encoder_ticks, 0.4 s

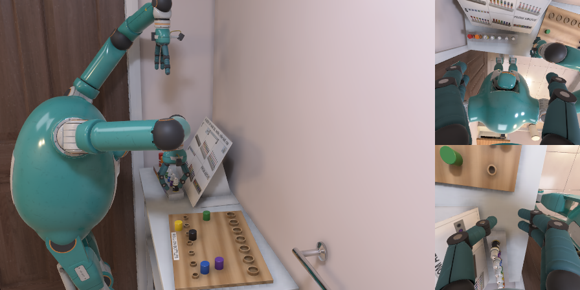R joints 92 69 -81 127 -81 80 76, 333 -178 118, -6 0 -100, -100 0 6, 34, tips 0 -26 146, 12 25 146, -12 25 147. L joints 148 37 -84 62 -42 114 -24, 340 -4 528, 0 0 -100, 0 -100 0, 126, tips 0 75 145, 12 -74 147, -12 -74 147. Torso joints 486. Base. Camera 30 -1487 723, 32 89 -32, 94 -33 3
3098,2835,1129,3498,1122,2959,2917,34,0,-26,146,12,25,146,-12,25,147,3730,2465,1092,2750,1571,3342,1776,126,0,75,145,12,-74,147,-12,-74,147,486,0,0,2048

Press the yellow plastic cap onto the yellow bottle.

3009,3064,1129,3526,1117,2933,2701,34,0,-25,146,12,25,146,-12,25,147,3730,2465,1092,2749,1571,3343,1776,126,0,75,145,12,-74,147,-12,-74,147,486,0,0,2048
